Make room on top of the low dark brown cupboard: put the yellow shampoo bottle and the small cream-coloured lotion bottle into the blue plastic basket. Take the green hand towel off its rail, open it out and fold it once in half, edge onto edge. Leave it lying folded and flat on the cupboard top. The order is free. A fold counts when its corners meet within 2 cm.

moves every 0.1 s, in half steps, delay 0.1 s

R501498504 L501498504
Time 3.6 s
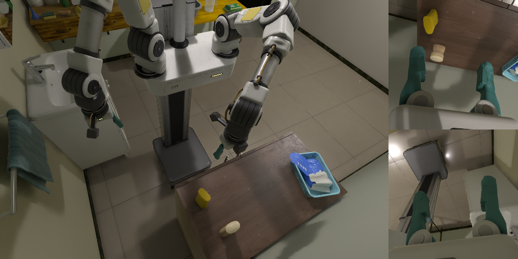C555 R436633345500600500410500457072e457531402 L537636329500600500590500543072e566563399

L499498504500498502500
L500498502499494504500
L498496500501488510500
L498494500500480514500
L496494499501474520500
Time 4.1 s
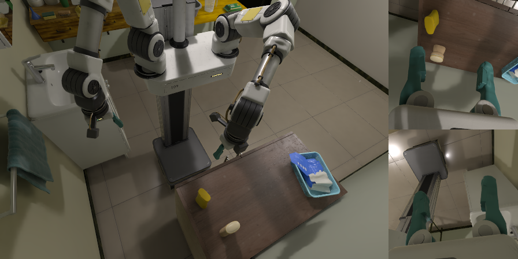C555 R436633345500600500410500457072e457531402 L536636329497600500589502546072e567564399

L494494499501468522500
L492492497500466524500
L492492497500466524500
L492494497500466526500e533516507
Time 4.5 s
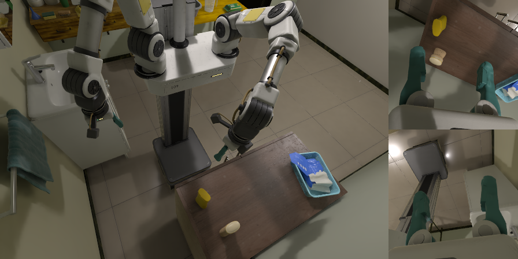C555 R436633345500600500410500457072e457531402 L535635328483599499577514563072e570565400

L492494497500466526500e543528508
L495492495500466526500e541526510
L495492495500466526500e534520513
L493492495500466526500e534520513
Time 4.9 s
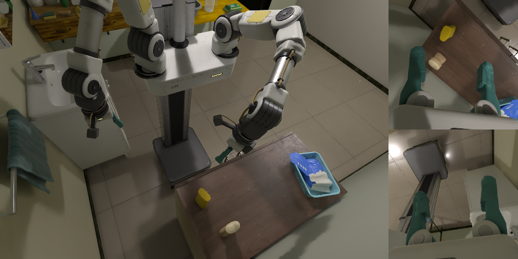C555 R436634345500600500410500457072e457531402 L533634326468594494557525579072e577568402

L493492495500466526500e536524513
R500498502 L493490495500466526500e538528516
L495490495500466526500e534524517
L493490495500466526500
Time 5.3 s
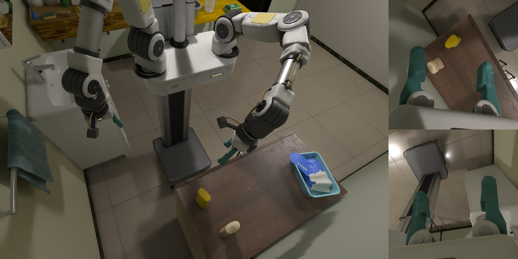C555 R436633345500600500410500457072e457531402 L532633325454588485532532589072e584572405

L495492495500466524500
L495492495500466524500e528518518
L495492495500466524500e528520518
L493490495500466526500
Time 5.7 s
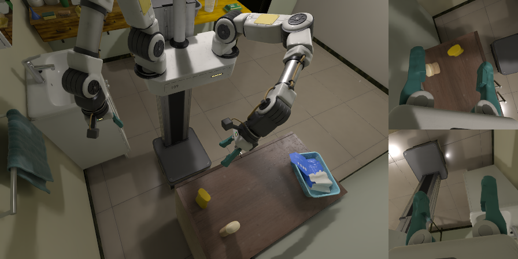C555 R436633345500600500410500457072e457531402 L531632323445579474505534594072e589575408

L495492495500466526500
L497492495500466526500e520512517
L497492493500464526500e520514517
L495490493500466526500e512502514
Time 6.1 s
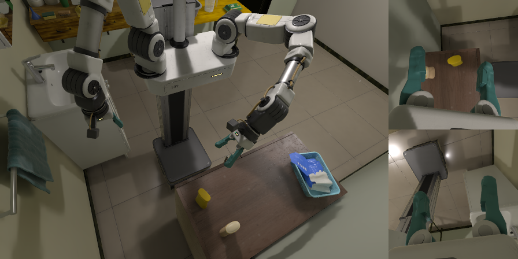C555 R436633345500600500410500457072e457531402 L529630322439569461477532592072e594577412

L495490493500466524500e506492513
L495492495500466524500e504492511
L497490495500466524500e504492511
L497490495498466526500
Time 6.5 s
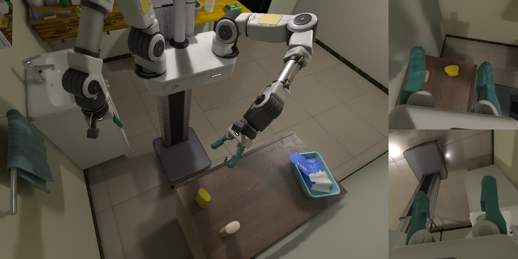C555 R436633345500600500410500457072e457531402 L528629320439559447451525584072e595577414

L497492493500464526500
L497492493500466524500
L497492493500466524500
L497492495499468522500
